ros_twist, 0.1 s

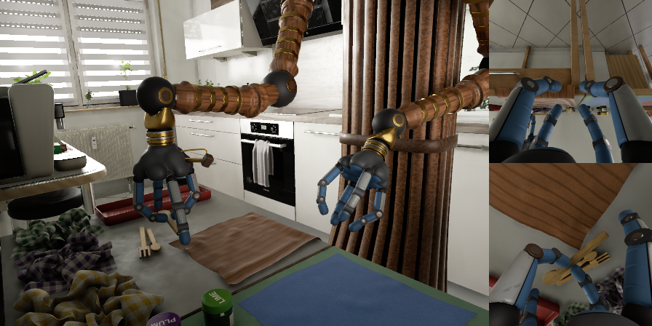R 723 -65 812, 0 0 -100, 98 -18 0, 7, tips 0 -14 163, 121 0 174, 0 13 163, -121 0 174. L 386 157 788, 70 0 -71, -50 71 -49, 56, tips 0 38 179, 38 0 179, 0 -38 179, -37 0 179. Base. Camera 1007 630 1100, -58 -79 -22, -80 60 -5

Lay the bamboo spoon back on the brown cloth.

right_twist: {linear: {x: -0.081, y: 0.044, z: 0.013}, angular: {x: 0.00, y: 0.00, z: 0.08}}
right_gripper: {position: 0.000}
right_thumb: {thumb_x: 0.000, thumb_y: 0.000, thumb_z: 0.000}
right_index: {index_x: 0.000, index_y: 0.000, index_z: 0.000}
right_middle: {middle_x: 0.000, middle_y: 0.000, middle_z: 0.000}
right_ring: {ring_x: 0.000, ring_y: 0.000, ring_z: 0.000}
left_twist: {linear: {x: 0.000, y: 0.000, z: 0.000}, angular: {x: 0.00, y: 0.00, z: 0.00}}
left_gripper: {position: 0.056}
left_thumb: {thumb_x: 0.000, thumb_y: 0.000, thumb_z: 0.000}
left_index: {index_x: 0.000, index_y: 0.000, index_z: 0.000}
left_middle: {middle_x: 0.000, middle_y: 0.000, middle_z: 0.000}
left_ring: {ring_x: 0.000, ring_y: 0.000, ring_z: 0.000}
cmd_vel: {linear: {x: 0.000, y: 0.000}, angular: {z: 0.00}}
